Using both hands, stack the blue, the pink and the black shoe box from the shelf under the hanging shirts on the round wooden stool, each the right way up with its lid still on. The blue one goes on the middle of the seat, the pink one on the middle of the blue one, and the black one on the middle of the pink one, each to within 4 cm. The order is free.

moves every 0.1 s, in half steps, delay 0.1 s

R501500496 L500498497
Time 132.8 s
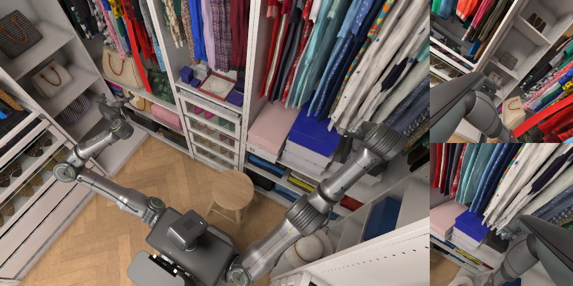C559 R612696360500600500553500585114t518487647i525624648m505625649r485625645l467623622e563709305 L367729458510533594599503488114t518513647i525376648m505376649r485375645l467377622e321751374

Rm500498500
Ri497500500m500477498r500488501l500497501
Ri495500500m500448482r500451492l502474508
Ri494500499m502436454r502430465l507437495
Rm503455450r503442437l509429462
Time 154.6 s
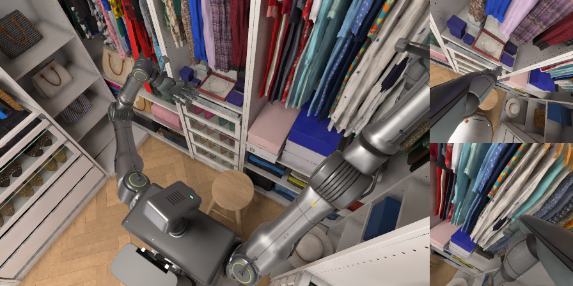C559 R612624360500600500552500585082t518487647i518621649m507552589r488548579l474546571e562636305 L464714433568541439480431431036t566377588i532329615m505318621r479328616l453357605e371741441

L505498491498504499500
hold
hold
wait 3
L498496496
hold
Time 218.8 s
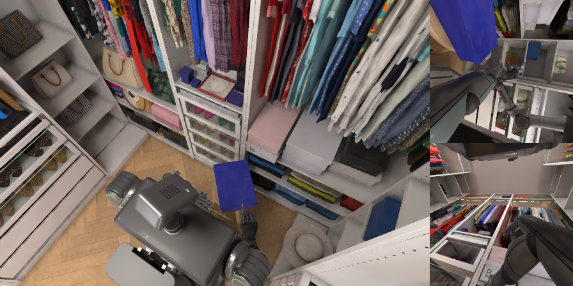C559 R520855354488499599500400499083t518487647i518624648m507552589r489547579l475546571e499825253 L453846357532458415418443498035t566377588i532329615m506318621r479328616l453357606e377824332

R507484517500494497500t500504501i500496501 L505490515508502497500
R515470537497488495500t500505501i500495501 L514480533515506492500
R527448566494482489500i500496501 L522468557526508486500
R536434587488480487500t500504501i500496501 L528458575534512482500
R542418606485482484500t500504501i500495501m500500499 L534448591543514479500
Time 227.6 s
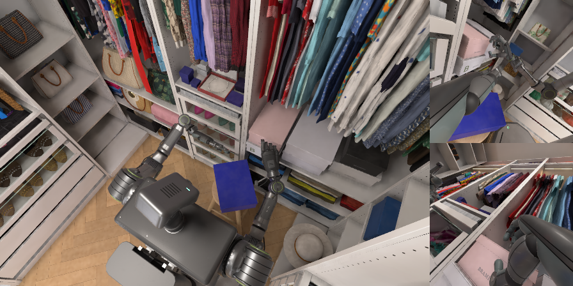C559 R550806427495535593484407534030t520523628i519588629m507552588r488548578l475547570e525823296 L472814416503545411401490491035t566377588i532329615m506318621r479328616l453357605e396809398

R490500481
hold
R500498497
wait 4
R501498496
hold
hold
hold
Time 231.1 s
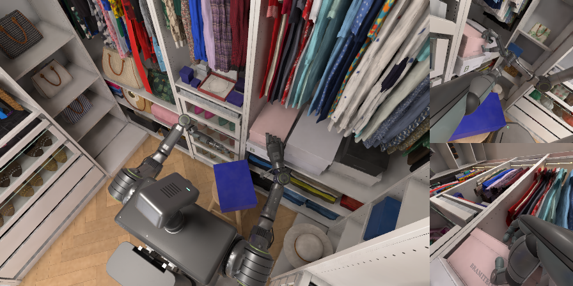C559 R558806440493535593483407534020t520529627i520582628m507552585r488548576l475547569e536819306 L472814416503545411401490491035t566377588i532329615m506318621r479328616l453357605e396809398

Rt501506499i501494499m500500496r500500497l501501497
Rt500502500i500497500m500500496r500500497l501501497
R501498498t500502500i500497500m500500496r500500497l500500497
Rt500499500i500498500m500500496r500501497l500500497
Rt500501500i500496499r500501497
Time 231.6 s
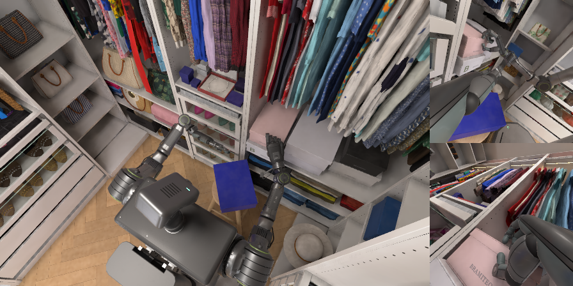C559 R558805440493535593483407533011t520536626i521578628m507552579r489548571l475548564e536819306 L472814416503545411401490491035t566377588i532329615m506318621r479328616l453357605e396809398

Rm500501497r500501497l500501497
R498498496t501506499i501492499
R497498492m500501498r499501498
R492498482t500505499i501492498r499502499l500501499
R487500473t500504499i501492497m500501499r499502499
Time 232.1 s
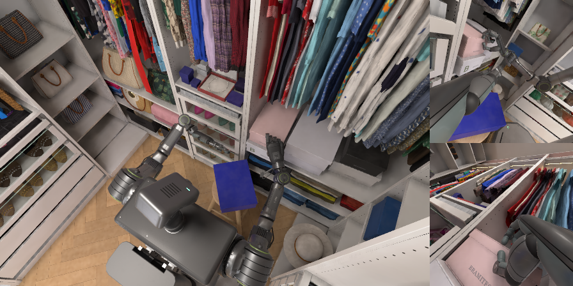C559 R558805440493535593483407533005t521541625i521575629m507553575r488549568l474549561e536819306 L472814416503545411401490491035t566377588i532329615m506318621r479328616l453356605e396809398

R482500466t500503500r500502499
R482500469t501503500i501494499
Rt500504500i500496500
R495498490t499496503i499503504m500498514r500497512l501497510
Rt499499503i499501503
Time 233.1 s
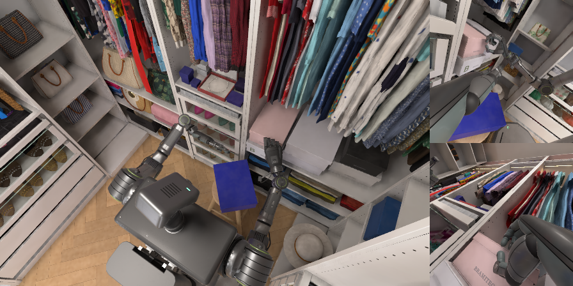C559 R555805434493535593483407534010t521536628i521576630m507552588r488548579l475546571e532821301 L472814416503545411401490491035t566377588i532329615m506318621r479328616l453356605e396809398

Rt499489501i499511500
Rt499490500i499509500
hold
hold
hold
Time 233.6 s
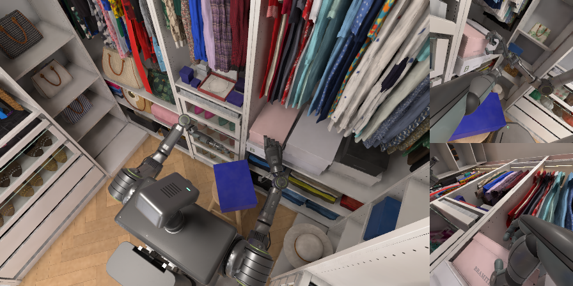C559 R555805434493535593483407534029t519523628i519589630m507552588r488548579l475546571e532821301 L472814416503545411401490491035t566377588i532329615m506318621r479328616l453356605e396809398

hold
R498498493
R492498485
R484500473
R478500462
R477500459
R479500463
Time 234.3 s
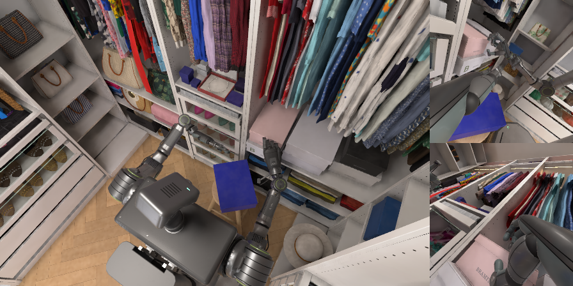C559 R553806431493535593483407534030t519523628i519589630m507552588r488548579l475546571e529823298 L472814416503545411401490491035t566377588i532329615m506318621r479328616l453356605e396809398

R487500475
R493500486
hold
hold
hold
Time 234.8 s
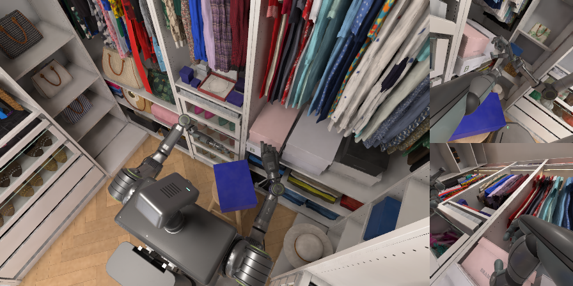C559 R550806426493535593483407534030t519523628i519589630m507552588r488548579l475546571e525824294 L472814416503545411401490491035t566377588i532329615m506318621r479328616l453356605e396809398

R510496501503504500500
R522496506504510501500
R536498513509518502500
R545500518510524504500
R551500521510526504500
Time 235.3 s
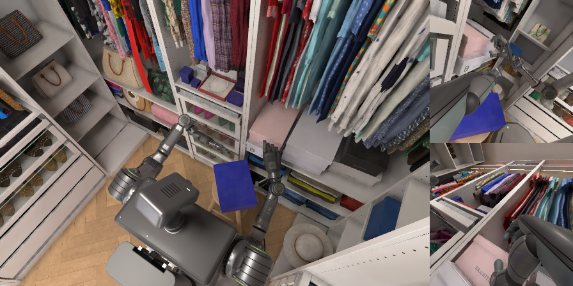C559 R556806428500531595487406531030t519523628i519589630m507552588r488548579l475546571e525824295 L472814416503545411401490491035t566377588i532329615m506318621r479328616l453356605e396809398

R550498522509524502500
R540498524506518502500 Ll500501501
R532498528
R523498528 Ll499497496
R517496526
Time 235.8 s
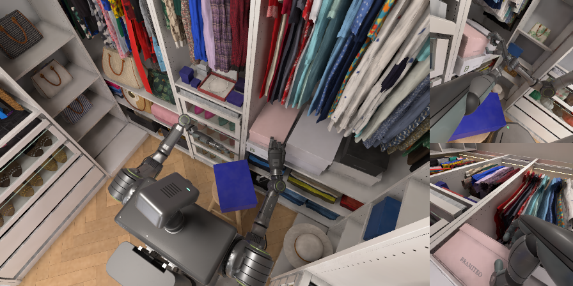C559 R564806434511527596492404528030t519523628i519589630m507552588r488548579l475546571e527822299 L472814416503545411401490491035t566377588i532329615m506318621r479328616l453359607e396809398

R511498515
hold
hold
hold
Rt500503500i500497500
R500496500i500498499m500500499r500500499l500500499
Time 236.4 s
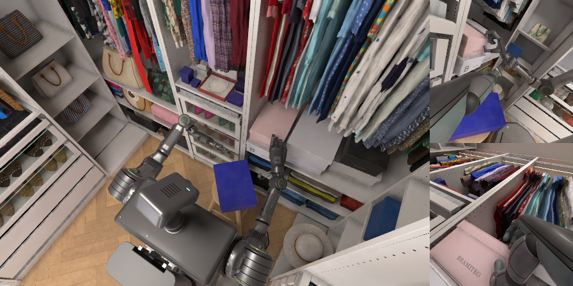C559 R566806437511528595492404528029t519523628i519588630m507552588r488548579l475546571e530821302 L472814416503545411401490491035t566377588i532329615m506318621r479328616l453356605e396809398

Rt500505499i501495499m500500497r500500497l500501497
R502496501t500509498i501491498m500500496r500500496l501500497
Rt500510498i501491498m500500496r500500496l501501497
Rt501508498i501493498m500500496r500500497l501501497
Rt501506499i501495499m500500496r500500497l501501497
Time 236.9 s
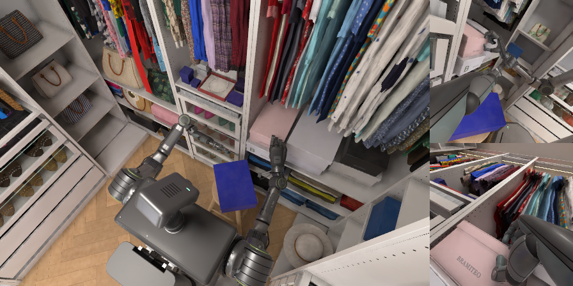C559 R566805437511528595492404528013t520534626i521578627m507552583r488548574l475548567e531821303 L472814416503545411401490491035t566377588i532329615m506318621r479328616l453356605e396809398

Rt500493502i500503502m500500505r500500505l500499504
Rt500496501i500499501m500500506r500500505
R501498498t500502500i500494500m500500501r500501501l500500501
Rt500508498i501491497m500500496r500500496l501500497
Rl501501497
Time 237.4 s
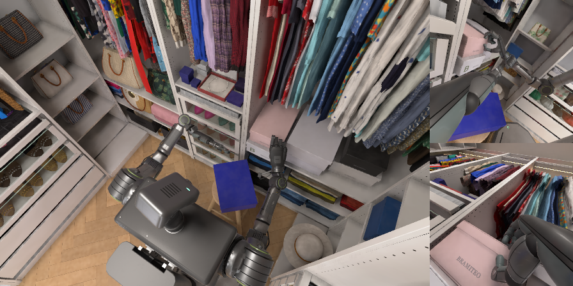C559 R567805437511527596492404528013t520534627i521576629m507552584r488548575l475547568e531821303 L472814416503545411401490491035t566377588i532329615m506318621r479328616l453356605e396809398

Rt501508498i502491497m500500496r500500497l501501497
R500498497m500500496r500500497l500501497
R498496496r500500497
R495496493i501490496m500500496r500501497l500500497
R490496484t500507497r500501497l500501497
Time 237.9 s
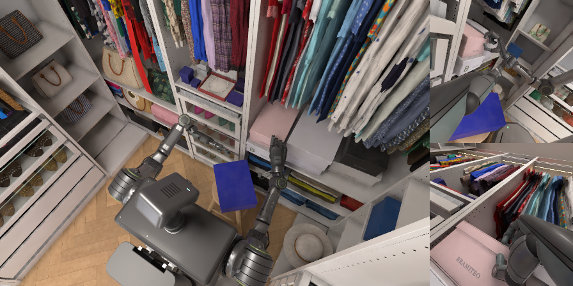C559 R566805437511528595492404528012t521534628i521576630m507552579r489548571l475548564e531821303 L472814416503545411401490491035t566377588i532329615m506318621r479328616l453356605e396809398

R486496474
R482496463m500501498r499501498
R479496460
R477498459
R479498460m500501499r500502499l500501499
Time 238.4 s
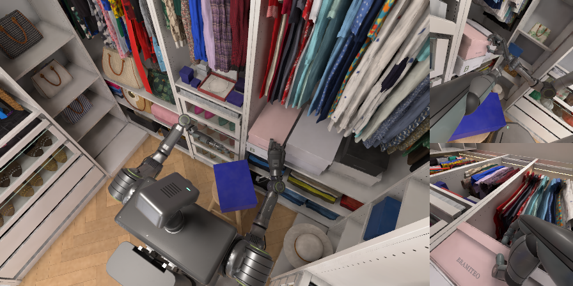C559 R563805431512528595492404529012t521534628i521576630m507553575r488549568l474549561e526823298 L472814416503545411401490491035t566377588i532329615m506318621r479328616l453356605e396809398

R479498460501500498500
R480498459
R480496462 Ll500501501
R482498466
R489498477 Ll500497496
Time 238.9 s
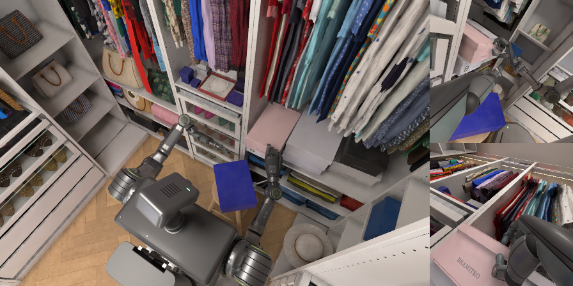C559 R559805423512527595492404528013t521534628i521576630m507554574r488551567l474550560e519825291 L472814416503545411401490491035t566377588i532329615m506318621r479328616l453358606e396809398

R495498488
hold
hold
R500500497t500506497i501493497 Ll499497496
R498502496t500502499i500498499
R497502492t500499500i500501500
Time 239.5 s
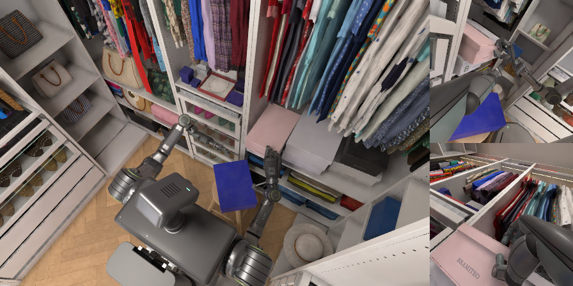C559 R557805421512527596492404528013t521534628i521576630m507554574r488551567l474550560e517825289 L472814416503545411401490491035t566377588i532329615m506318621r479328616l453357605e396809398

R495500488
R489500477t500498500i500501500
R481502470502498501500t500498500i500501500
R470514474504488501500t500497500i500503500
R462526485508478499500t499494500i499507499m500499504r500498503l500498502
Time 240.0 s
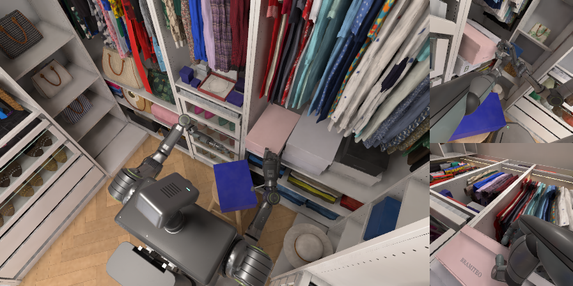C559 R555806417511527596492404528016t521532628i521578630m507554574r488551567l474550560e514826287 L472814416503545411401490491035t566377588i532329615m506318621r479328616l453357605e396809398

R462538498511470499500t499494500i499508499m500498508r500497504l500499504
R462540507513466501500i499505500m500498509r500498508l501498507
R469536508511470499500m500499508r500499506
R476526506508478499500m500500506r500499504l500500503
R487514502r500500502l500500502
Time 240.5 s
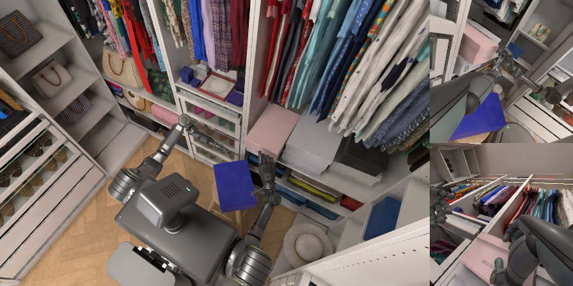C559 R545814417489518598486402517025t520526628i520586630m507551586r488548575l474548568e519826288 L473814417503545411401490491035t566377588i532329615m506318621r479328616l453356605e396809398

R494504500502494501500r500500503l500500502
hold
R501498498500498500500m500500501l500500501
Rl501499501
Ri500501500
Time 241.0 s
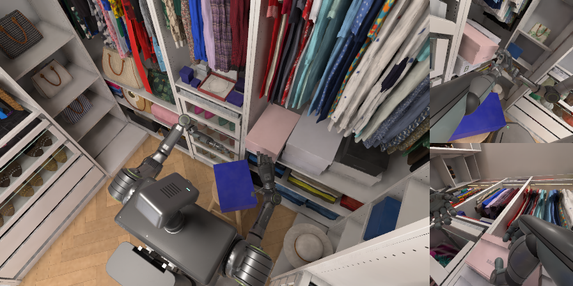C559 R544815418487518598486402516025t520526628i520586630m507551588r488548578l474547570e521825289 L472814416503545411401490491035t566377588i532329615m506318621r479328616l453356605e396809398

R500498497t500495506i499509503m500502505r500500502
Rt500477515i500526505m498514526r499503518l500499505
Rt499456513i503552501m497553545r496529547l499507534
Rt496443495i505553494m497585534r493575550l493547554
Rt495455484i506535491m500586508r497599522l489596527
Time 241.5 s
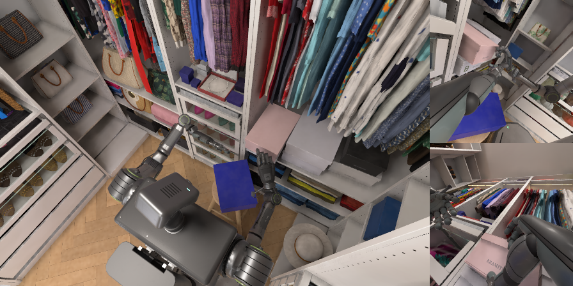C559 R544815418486518597486402516114t519481643i521637633m504602635r484578627l474556609e520825289 L472814416503545411401490491035t566377588i532329615m506318621r479328616l453356605e396809398

Rt496476483i504517492r501577495l491589495
Rt501492492m501521492r503535488
Rt502497496m500505497r501511494
R501498498t502501500i500500502m500498502r500499502l501500501
R506498508500502500500t501505503i500496505m500494506r500494506l502495506
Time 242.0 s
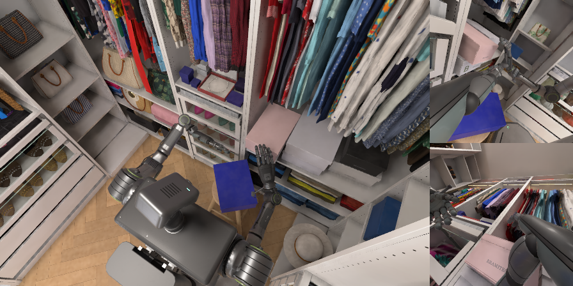C559 R544815418487518597486402516114t517456626i525654625m505654626r485654623l465644604e520825289 L472814416503545411401490491035t566377588i532329615m506318621r479328616l453356605e396809398

R511500518500504500500t500508508i500492508m500491508r500490509l502492508
R516500527500504500500t500511510i500489509m500490509r500490509l501491508
R516502530500504500500t500512509i500489509m500489509r500490508l500495504
R518500531500504500500t500511507i500489509m500489509r500489508l500496503
R517500529500504500500i500489508m500495504r500494504l500497503
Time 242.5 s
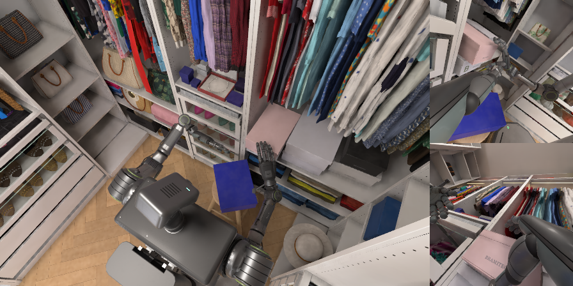C559 R547815423489518598487402516114t518470637i525641638m505640639r485640636l467634614e523825292 L472814416503545411401490491035t566377588i532329615m506318621r479328616l453356605e396809398

R517496526t500504502i500495503m500495503r500495503
R516494522t500502501i500496502m500496502l500497502
R509496514500502500500t500503502l500499500
Rt500500501i500496502m500498501r500499501
Rt500501499i500496502m500498501l500500501
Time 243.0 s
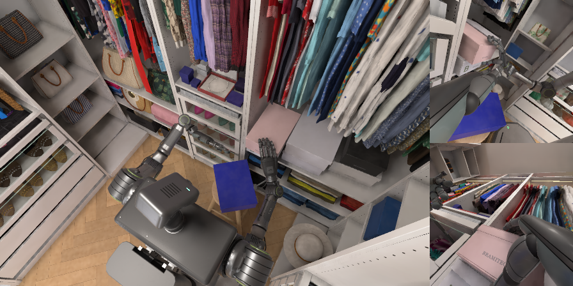C559 R550815428491518598487402516114t518478642i525631644m505632645r485633640l467631616e527823298 L472814416503545411401490491035t566377588i532329615m506318621r479328616l453356605e396809398

Rt500502500i500492504m500495503r500490505
Rt500503500l500499501
Rr500492503
Rt500502501i500497502m500497501r500496501
Rt500502501
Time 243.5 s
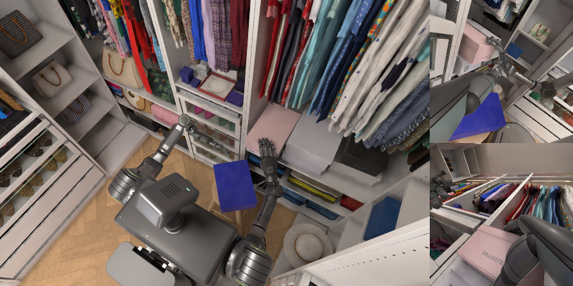C559 R550815428491518598487402517114t517481642i525624648m505627647r485623645l467630617e526823298 L472814416503545411401490491035t566377588i532329615m506318621r479328616l453356605e396809398

Ri500498501r500498500
Rt500502501i500496501m500498501r500498500
hold
Rt501502501
R501502498t501503501i500497501m500499500
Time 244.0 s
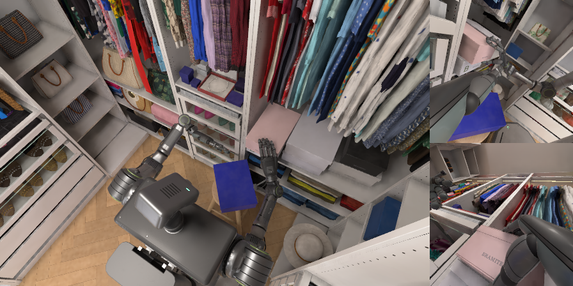C559 R550814428491518598487402516114t518484644i525622649m505624649r485620645l467630617e527823298 L472814416503545411401490491035t566377588i532329615m506318621r479328616l453356605e396809398

Rt500503501i500497501m500499500
Rt500504501i500496501
Rt500506502i500493502m500496501r500497500l500499501
Rt500507502i500492502
Rt500507502m500496501 Ll500501501
Rt500507502i500492502m500497500r500499500l500494504 Ll499498497
Rt500509502i500491502
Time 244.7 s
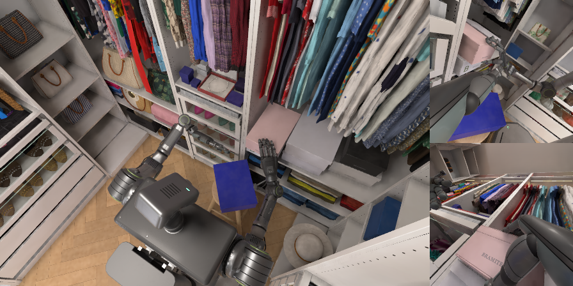C559 R550814428491518598487402516113t518489646i525621649m505620650r485617645l467630618e527823298 L472814416503545411401490491035t566377588i532329615m506318621r479328616l453357605e396809398

Rt500510502i500490502 Ll499496495
Rt500512502m500499500l500499500
Rt500513502i500489502
Rt500514502m500499500l500502499
Ri500488502m500499500l500501500
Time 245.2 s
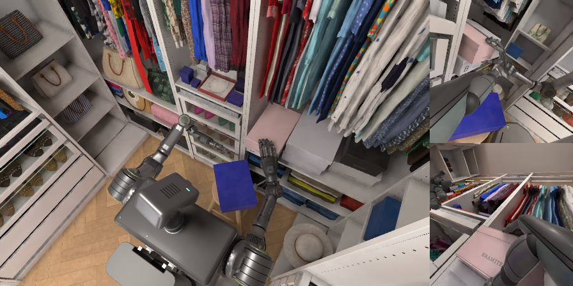C559 R550814428491518598487402517111t518490646i525620650m505617650r485617645l467624621e527823298 L472814416503545411401490491035t566377588i532329615m506318621r479328616l453356605e396809398

Rt499515502i500487502m500498500
Rt499516503l500497502
Rt499517503i500486503l500496502
Rt499518503l500497502 Ll501501501
Rt499521503i500485503m500499501l499500500 Ll500498497
Rt500522503l500502499
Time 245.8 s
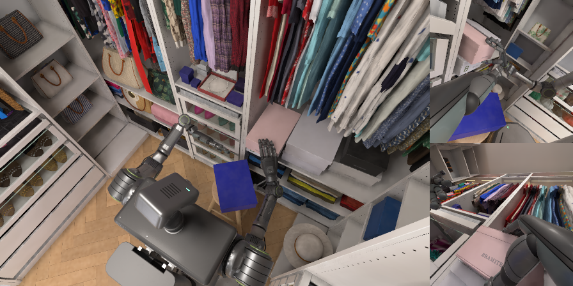C559 R550814428491518598487402517110t518489646i525620650m505615650r485617645l467623622e527823298 L472814416503546411401490491035t566377588i532329615m506318621r479328616l453358607e396809398

Rt500523503i500484503m500498500l500499501
R497500495t499524503
R494498489t499525503i500483503
R490496484t500526502i499482503m500498500l500501500
R489496482t500519503i500488503
Rt500507501i500496501m500499500l500499500
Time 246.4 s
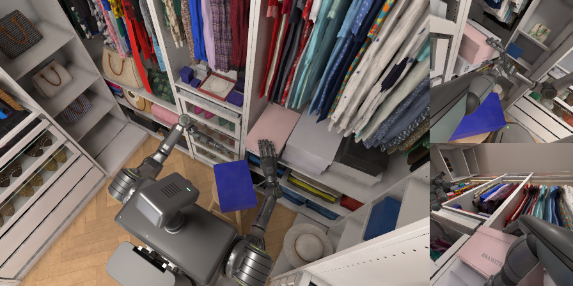C559 R550814427491518598487402517110t518490647i525620650m505615650r485617645l466624622e525823296 L473814417503545411401490491035t566377588i532329615m506318621r479328616l453357606e396809398

Rt500499500i500501500m500501500
R498498496i500502500r500501500l500502499
Rt499500500m500502500r500502500
Rt499501500i500502499m500502500 Ll499497496
Rt500498500i500504499m500503500r500504500l500502498
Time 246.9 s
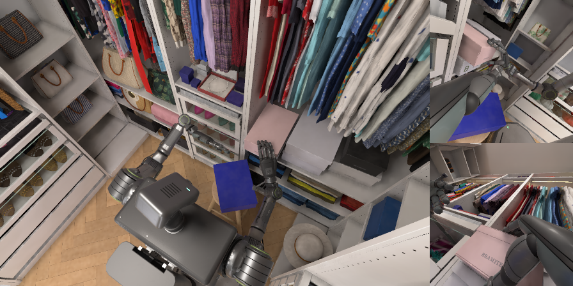C559 R549814426491518598487402517114t518487646i525620649m505616650r485618645l467623622e524824295 L472814416503545411401490491035t566377588i532329615m506318621r479328616l453357606e396809398

Rt500494499i500508497m500508499r500508499l500507495
Rt500493497i500510494m500511497r500510497l501508494
Rt500494496i500512493m500513495r500511495l500514489
Ri500512493l500509493
Ri500504497l499505496
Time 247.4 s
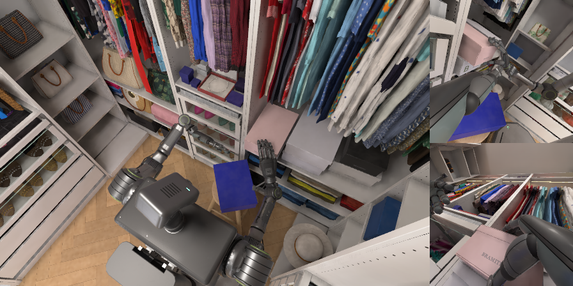C559 R549814426491518598487402517114t518478643i525634643m505630646r485631641l468633615e524824295 L472814416503545411401490491035t566377588i532329615m506318621r479328616l453357605e396809398

Ri500499500l499502498
Ri500496502l499500500
Rt500500499i500497502
Rl499500500
Rl499500500
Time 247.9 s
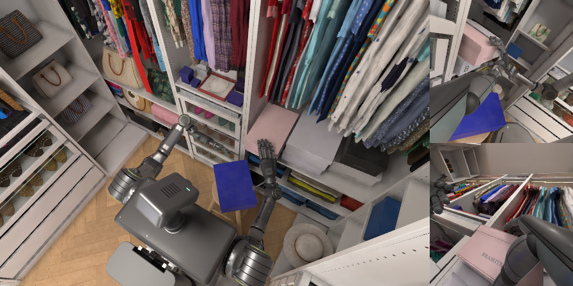C559 R549814426491518598487402517114t518478642i525634643m505633645r485633640l467634615e524824295 L472814416503545411401490491035t566377588i532329615m506318621r479328616l453357605e396809398

R505498494503506500500l499499501
R508500491504512501500
R512500486509520502500l500499500
R514500483513526503500
R517498483513528503500
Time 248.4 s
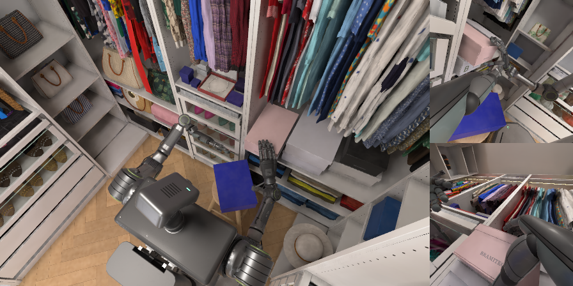C559 R550814425497515599488402515114t518479642i525633643m505633645r485633640l466631617e522824294 L472814416503545411401490491035t566377588i532329615m506318621r479328616l453357605e396809398

R516500488510524504500
R515498498506516502500
R515498508504508501500l500500501
R509498508
R505498504
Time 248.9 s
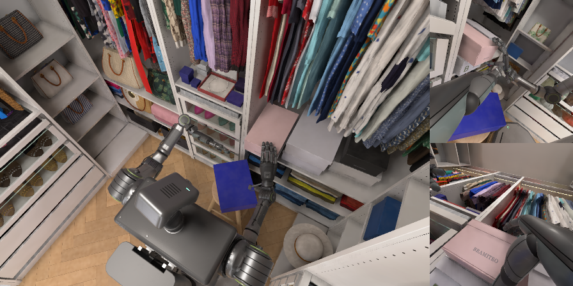C559 R554814423512509599493401510114t518479642i525633643m505633645r485633640l467631616e517824294 L472814416503545411401490491035t566377588i532329615m506318621r479328616l453357605e396809398

hold
Rt500501501i500498501m500498501r500499501l500492505
Rt500505503i500495503m500494503r500496503l500490506
Rr500495503
Rt500505503i500495503m500495503r500495503l500498502
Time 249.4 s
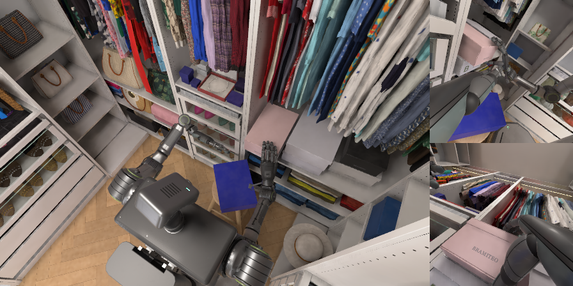C559 R555814424512508599492401509114t518480643i525631644m505631646r485632641l467624622e518824295 L472814416503545411401490491035t566377588i532329615m506318621r479328616l453357605e396809398

Rt500504502i500495503m500495502r500494502
Rt500504502i500495502m500495501r500495502
Rt500502500i500495502m500495500r500495501l500501499
Ri500496501m500495500r500496500
Ri500497501m500494500r500495500
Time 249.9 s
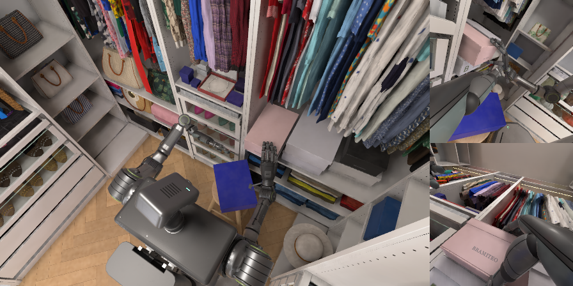C559 R555814424512508599492401509114t518483645i525623649m505622649r485624645l467621623e518824294 L472814416503545411401490491035t566377588i532329615m506318621r479328616l453357605e396809398

Rt500504502i500495500m500494500r500495500
Ri500495500m499494500r500495500
Rm499494500r500495500
Ri500496500m500494500r500495500
Ri500496500m500499500r500495500
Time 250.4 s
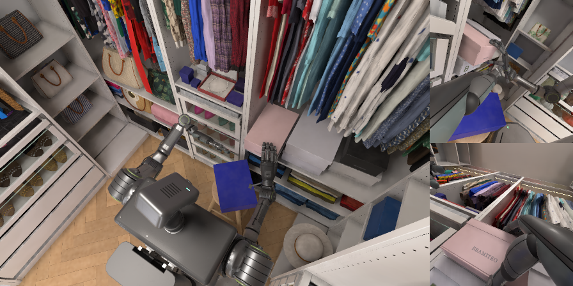C559 R555814424512508599492401509114t519483645i525616649m505613649r486616645l467621624e518824294 L472814416503545411401490491035t566377588i532329615m506318621r479328616l453357605e396809398

Ri500496500r500495500
Rt499512503m500497500r500496500l499498501
Rt500524505i500492501m500493500
Rt500535506i500485502m500490500r500495500l500497502
Rt500537505i500482502m500489500r500494500l500497502
Rt499535505m500489500
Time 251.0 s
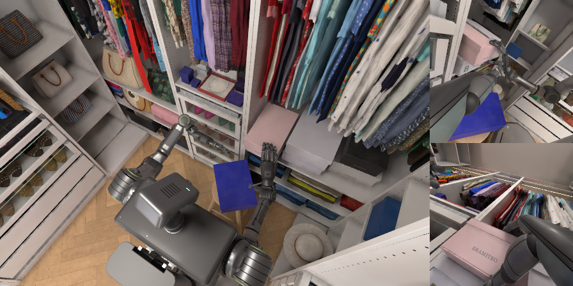C559 R555814424512508599492401509107t519488647i525613649m505612649r485610644l467618625e518824295 L472814416503545411401490491035t566377588i532329615m506318621r479328616l453357605e396809398

Ri500481501m500488499r500493500l500498501
Rt498534504l500498501
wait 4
Rt498534504
Rl500499501
hold
hold
Rm501489500l500498501
hold
Rt497534504
Rl500499500
hold
Rl500498501
Ri500483501
hold
Rl499499500
